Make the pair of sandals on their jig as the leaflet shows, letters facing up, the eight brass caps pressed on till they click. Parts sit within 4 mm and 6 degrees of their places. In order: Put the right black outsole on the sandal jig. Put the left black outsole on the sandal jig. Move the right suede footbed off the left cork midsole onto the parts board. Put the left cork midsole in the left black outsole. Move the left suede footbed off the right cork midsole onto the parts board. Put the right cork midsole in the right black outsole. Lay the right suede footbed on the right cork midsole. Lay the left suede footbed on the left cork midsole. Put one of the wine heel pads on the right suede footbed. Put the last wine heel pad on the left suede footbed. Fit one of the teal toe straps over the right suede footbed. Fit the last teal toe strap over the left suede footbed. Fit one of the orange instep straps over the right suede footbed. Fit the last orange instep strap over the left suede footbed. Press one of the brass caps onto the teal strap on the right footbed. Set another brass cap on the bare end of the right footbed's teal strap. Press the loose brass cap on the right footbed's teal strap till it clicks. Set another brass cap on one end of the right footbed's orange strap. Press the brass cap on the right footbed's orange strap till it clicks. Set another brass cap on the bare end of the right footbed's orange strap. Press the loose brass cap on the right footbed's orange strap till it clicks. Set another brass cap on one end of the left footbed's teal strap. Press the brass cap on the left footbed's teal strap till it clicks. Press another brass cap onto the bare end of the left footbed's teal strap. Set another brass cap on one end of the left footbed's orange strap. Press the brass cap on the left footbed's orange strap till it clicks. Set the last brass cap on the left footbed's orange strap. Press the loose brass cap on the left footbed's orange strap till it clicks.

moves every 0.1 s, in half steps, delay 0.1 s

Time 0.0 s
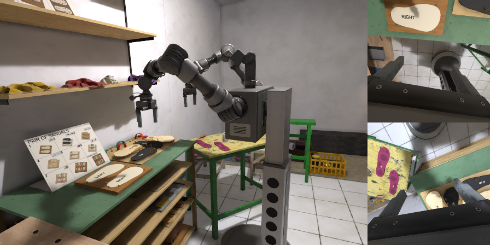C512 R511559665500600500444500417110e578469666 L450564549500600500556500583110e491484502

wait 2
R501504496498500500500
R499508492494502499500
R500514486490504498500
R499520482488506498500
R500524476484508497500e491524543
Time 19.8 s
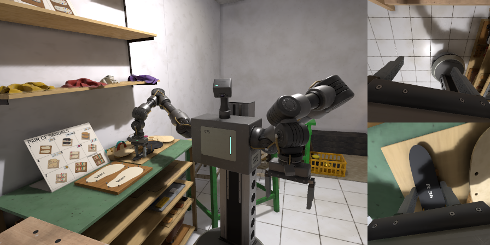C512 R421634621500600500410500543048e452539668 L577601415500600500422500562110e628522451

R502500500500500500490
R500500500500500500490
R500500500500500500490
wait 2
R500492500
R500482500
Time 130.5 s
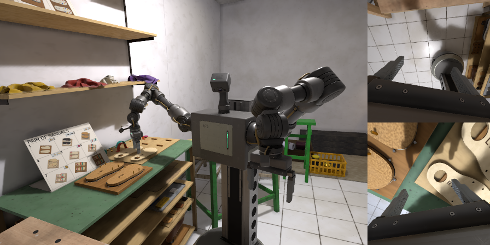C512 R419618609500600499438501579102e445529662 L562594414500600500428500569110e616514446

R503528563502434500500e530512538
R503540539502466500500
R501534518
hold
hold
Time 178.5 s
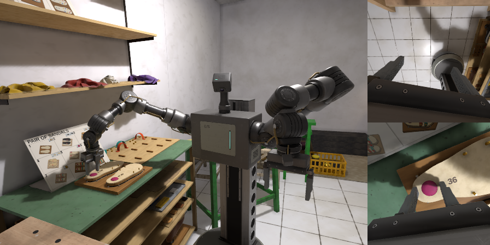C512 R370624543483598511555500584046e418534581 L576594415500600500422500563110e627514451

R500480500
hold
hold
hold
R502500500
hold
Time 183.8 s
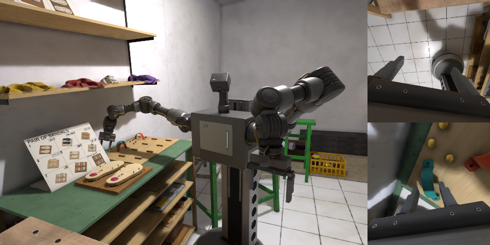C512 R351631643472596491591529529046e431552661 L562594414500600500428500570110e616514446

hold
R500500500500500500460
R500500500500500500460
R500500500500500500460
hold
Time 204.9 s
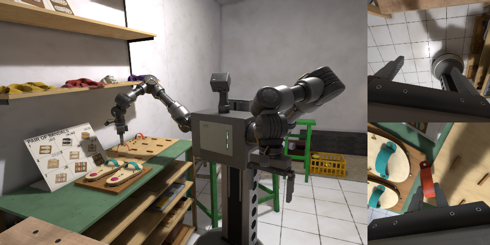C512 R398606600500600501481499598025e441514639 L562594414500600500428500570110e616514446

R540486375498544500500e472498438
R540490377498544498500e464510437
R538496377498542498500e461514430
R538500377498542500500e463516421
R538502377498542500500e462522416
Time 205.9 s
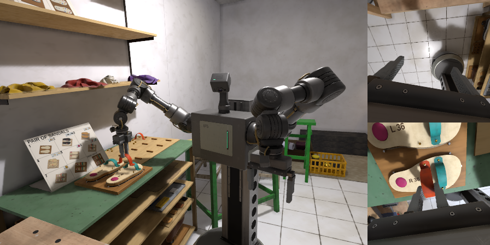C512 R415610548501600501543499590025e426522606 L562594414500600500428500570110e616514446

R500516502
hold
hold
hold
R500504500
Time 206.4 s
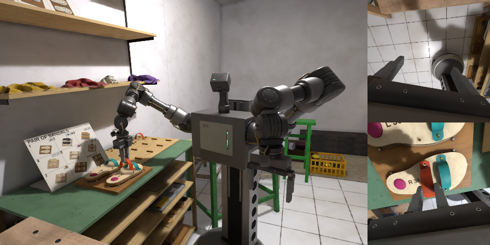C512 R415613548501600500543500590025e425524606 L562594414500600500428500570110e616514446

R500510500
R500514500
R500514500
R500514500
R500512500
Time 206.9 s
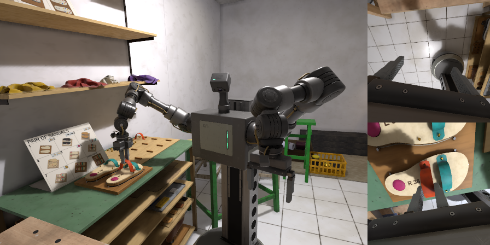C512 R415616547501600500543499590025e424525606 L562594414500600500428500570110e616514446

R500510500
hold
hold
hold
R500502500
R500504500500500500513
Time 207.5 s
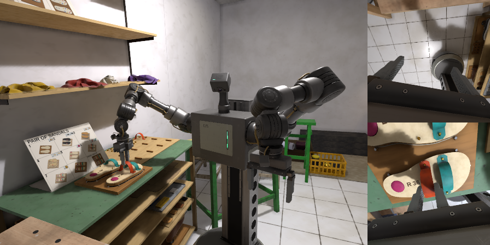C512 R415617548501600500543500590025e423526606 L562594414500600500428500570110e616514446

hold
hold
hold
R502498500
R502488500
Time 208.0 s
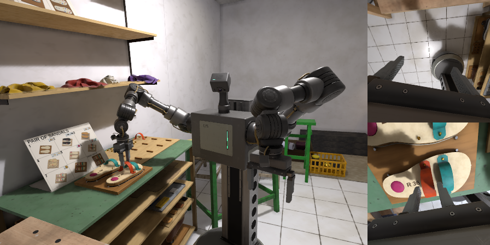C512 R415618547501600500543500590038e423526605 L562594414500600500428500570110e616514446

R500474500
R500458500
R500452500
R502466500
R500484500
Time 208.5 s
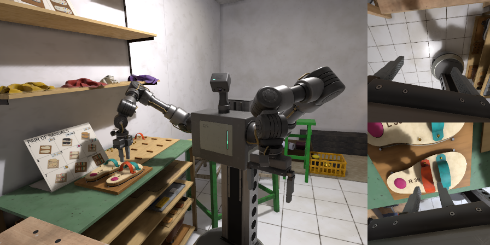C512 R415610547501600500543500590038e426521607 L562594414500600500428500570110e616514446

hold
hold
hold
R499502530498514502508
R495504564498528502500
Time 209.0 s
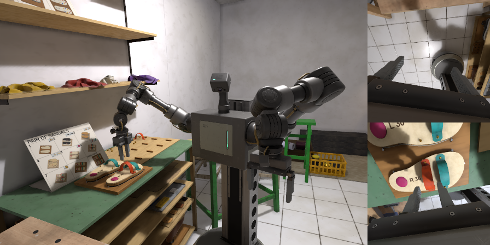C512 R415609548501600500543500590038e426521608 L562594414500600500428500570110e616514446

R491506600500544500500
R488506618500552498500e510518607
R488506628500560498500e525508616
R489506634500562500500e541500617
R491506634502562500500e550498610
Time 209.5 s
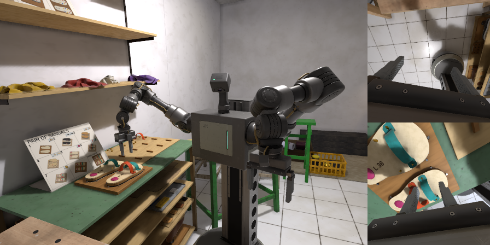C512 R412610574501600499576500565046e430525635 L562594414500600500428500570110e616514446

R491506636502562500500e555502605
R488506638502564500500e560504598
R486506638502564500500e566498589
R486506640502564500500e570490575
R488504640502564500500e569496569
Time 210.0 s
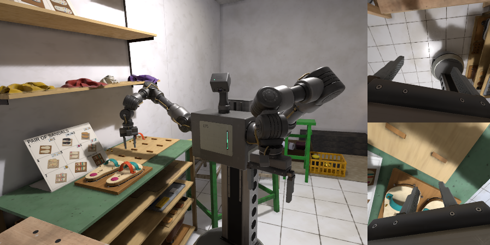C512 R409612607500600498598500518046e445525659 L562594414500600500428500570110e616514446

R488504638502562500500e564506566
R488506640500562500500e559512559
R486506640500564500500
R486506642502564500500
R488504642502564498500
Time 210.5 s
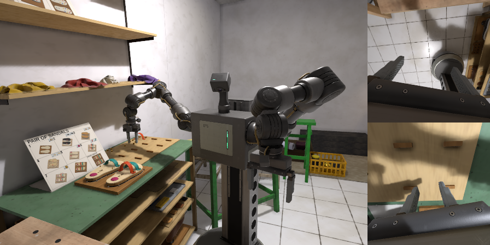C512 R406614640500600498594499465046e459528673 L562594414500600500428500570110e616514445

R488504642502564498500
R488504642502564500500
R486504640504564501500
R488504642502564500500
R488504642502564500500
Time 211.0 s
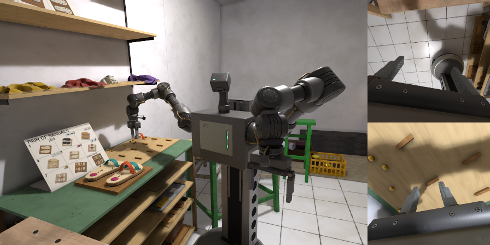C512 R403616677500600498558498419046e463531678 L562594414500600500428500570110e616514445

R488504640502562500500
R486504638504562501500e466516488
R486504640504564501500e450524481
R488502638502562500500
R487502632502560500500
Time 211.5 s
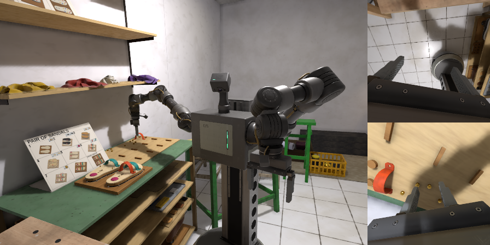C512 R400618707500600498514498401046e453538676 L562594414500600500428500570110e616514446

R488504626502556502500
R488504605504546503500
R490500581504532501500
R496496548504518501500
hold
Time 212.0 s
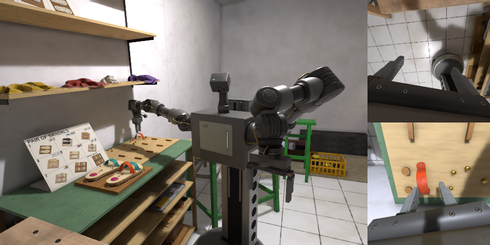C512 R398620732500600499476499403046e438562672 L562594414500600500428500570110e616514446

hold
hold
hold
hold
hold
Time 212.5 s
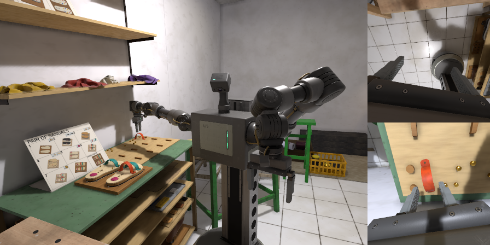C512 R398619733499600500474500403046e438562672 L562594414500600500428500570110e616514446

R502498502
hold
hold
hold
R498514500500502498500
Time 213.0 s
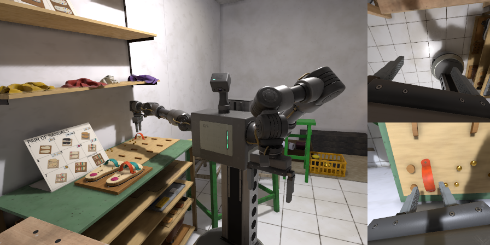C512 R398619733499600500474500403046e438562673 L562594414500600500428500570110e616514446

R498530498
R498538498
R500534500
R500520500
hold
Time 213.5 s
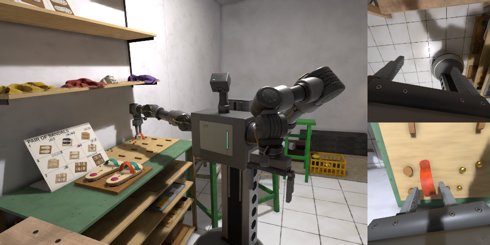C512 R397626733500600500473500404046e438566673 L562594414500600500428500570110e616514446

hold
R500500500500500500460
R500500500500500500460
R500500500500500500460
R500500500500500500462
hold
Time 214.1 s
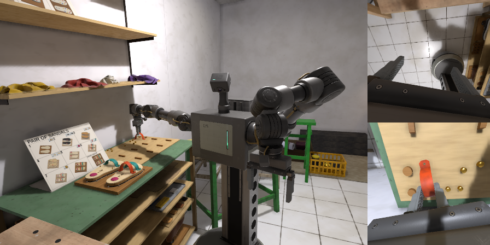C512 R397626733500600500473500404025e438566673 L562594414500600500428500570110e616514446

hold
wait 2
R504474489500498500500
R505452472500492500500
R506450442500476502500e518404491
R511466413498460500500e551386509
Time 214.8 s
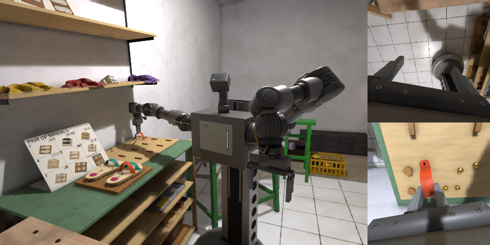C512 R398620728499600500480500402025e439556671 L562594414500600500428500570110e616514446

R517476391498446498500e590384532
R520478382498440498500e605406538
R517482375500436500500e597422527
R517486369500434500500e575438513
R516488363498432500500e554450503
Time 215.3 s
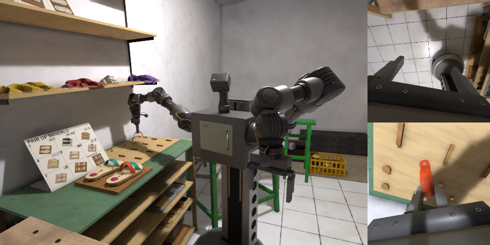C512 R402615699500600501530501404025e460534678 L562594414500600500428500570110e616514446

R514490362496432499500
R511490364496432499500
R507490365498434500500
R503488363498432500500
R499488362498432500500
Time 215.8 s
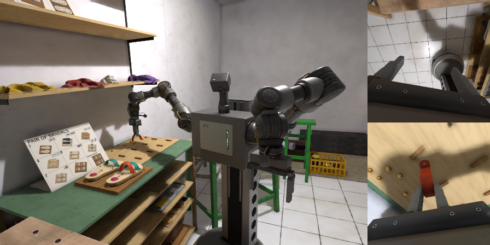C512 R404612670500600501573501432025e464526675 L562594414500600500428500570110e616514445

R497490364498432500500
R491490363498432500500
R487490364496434499500
R483490363496434499500
R479490362498432500500e441480429
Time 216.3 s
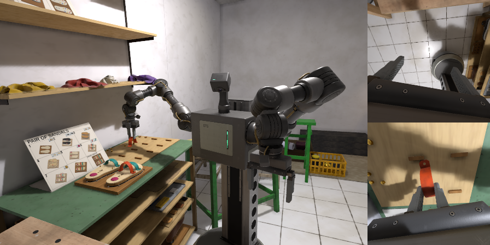C512 R403609637499600500598501482025e454522665 L562594414500600500428500570110e616514445

R475490364498432500500
R470490367498434498500
R464490366498432498500
R460490369498434500500
R458490369496434499500
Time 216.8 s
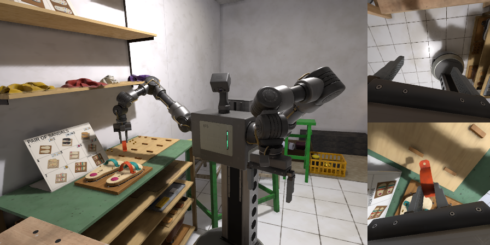C512 R396606605500600501592500539025e441516641 L562594414500600500428500570110e616514446

R457492371496434499500e454496393
R455496371498432500500e449514394
R454506376498434500500e446530399
R455518387498438500500e449542406
R463532410498452500500e453548429
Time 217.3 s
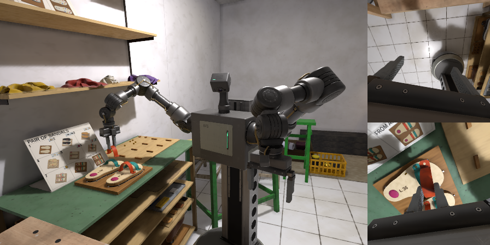C512 R385605574500600501557499582025e429519615 L562594414500600500428500570110e616514446

R477548443e460548459
R490544474
R497526493498500502500
hold
hold
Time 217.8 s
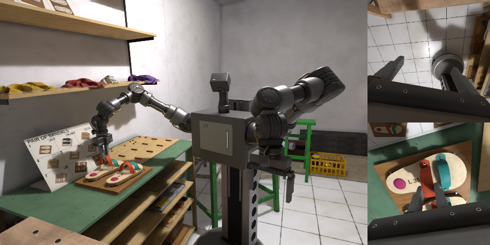C512 R381613564500600500543501590025e423525609 L562594414500600500428500570110e616514445

hold
hold
hold
R498500500
hold
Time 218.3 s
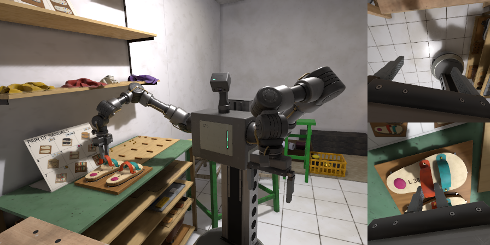C512 R381613564500600499543501590025e423525609 L562594414500600500428500570110e616514445

hold
hold
R500506500500500498500
R502512500
R502514500
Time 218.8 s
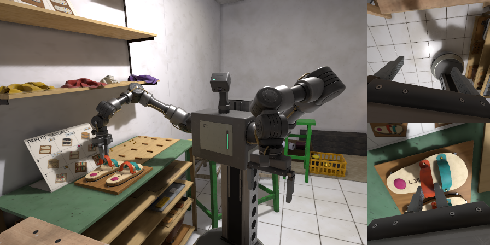C512 R381614564500600500543500590025e423526608 L562594414500600500428500570110e616514445

R500514500
R500514500
R500514500
R500510500
hold
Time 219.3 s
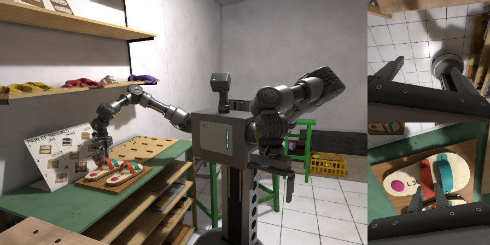C512 R381618564501600500543500590025e422528609 L562594414500600500428500570110e616514445

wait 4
R502498500
hold
hold
hold
R500502500
R500504500498500500513
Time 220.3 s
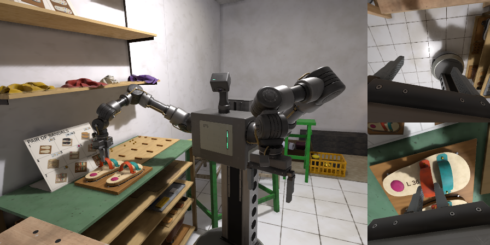C512 R381618564500600500543500590025e422528609 L562594414500600500428500570110e616514445

hold
hold
hold
R500498500
R500488500
R500476500
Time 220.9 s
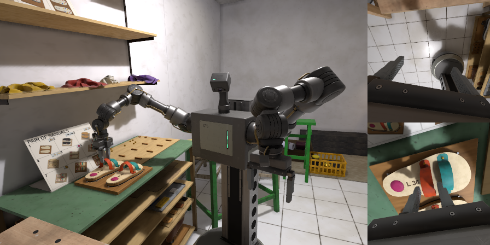C512 R381618564501600499543501590038e422528609 L562594414500600500428500570110e616514445

R500460500
R500452500
R500464500
hold
hold
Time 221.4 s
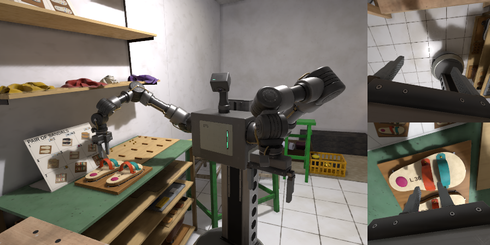C512 R381609564500600499543501590038e425524609 L562594414500600500428500570110e616514445

hold
hold
R512500524502506500490
R521502552502510500500
R530506582500516500500
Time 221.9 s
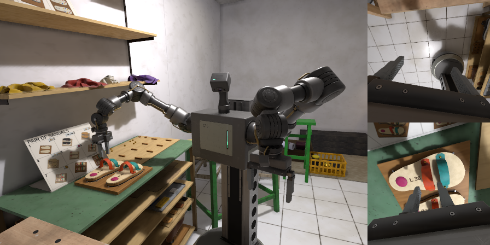C512 R382609566500600500545500589028e425523613 L562594414500600500428500570110e616514445

R534512599498518500500
R531518613500520500500
R524522618500522500500e524520608
R514524620502522500500e528520596
R506524621502522498500e532514583
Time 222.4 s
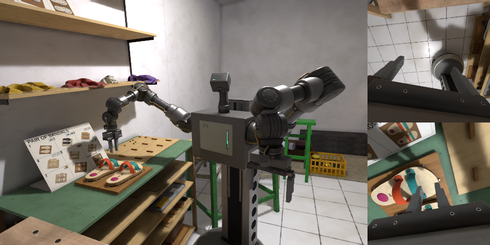C512 R389614595500600499560501580028e430528640 L562594414500600500428500570110e616514445

R495524621502522498500e530518572
R483524621502522500500e525524565
R469526620502522500500e520514546
R459524619502524500500e513510529
R450522615502524500500e502514514
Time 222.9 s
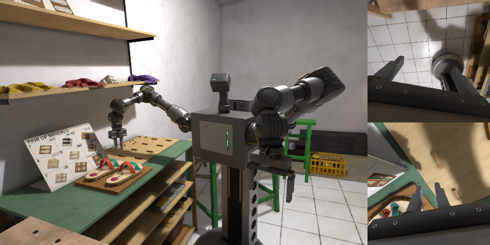C512 R386620621501600499573500568028e436532654 L562594414500600500428500570110e616514446

R443522608502522500500e491524507
R433524606502522500500e477528492
R428524601502522500500e466530476
R425522593502522502500
R431518581502520502500
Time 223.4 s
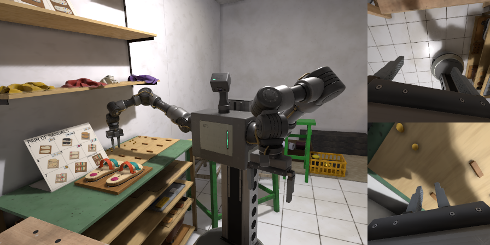C512 R369626649501600499586500552028e430539652 L562594414500600500428500570110e616514446

R442514565502516502500
R455510551502510502500
R473506528
R488500510
hold
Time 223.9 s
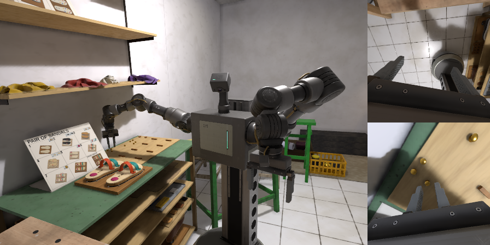C512 R360629660500600500589500545028e423546645 L562594414500600500428500570110e616514446

hold
R500500500
R498500500500502500500
R498504500
R500516500
